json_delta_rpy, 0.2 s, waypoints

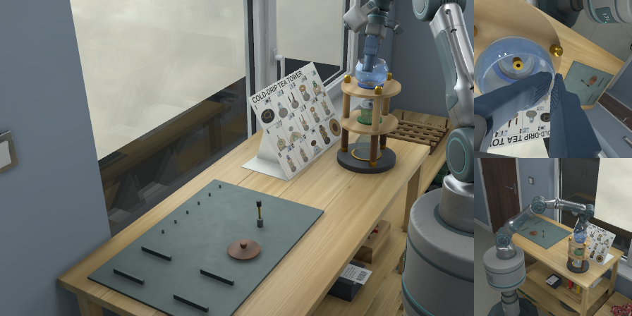R 475 -382 348, -5 42 -91, -12 90 42, 4. Base. Camera -195 1255 946, 52 -72 -46, -82 -57 -4

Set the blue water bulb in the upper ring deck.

{"arm": {"position": {"x": -0.3, "y": 0.3, "z": -1.4}, "rotation": {"roll": -0.1, "pitch": 0.0, "yaw": 0.0}, "grip": 0.22}, "base": {"forward": 0.1, "left": 0.0, "turn_left": 0.0}}
